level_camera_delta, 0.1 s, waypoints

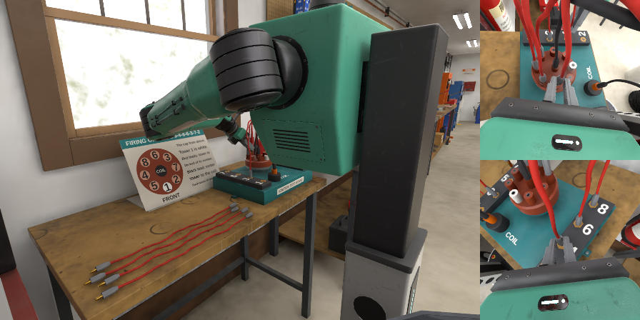R 240 320 1288, -69 72 -5, -6 1 100, 14. L 39 257 1184, 60 71 37, 55 -3 -84, 15. Base. Camera 446, -1 26 97, 100 3 0

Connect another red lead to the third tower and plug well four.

R499515500500500500486 L501514502500500500486 B500500500
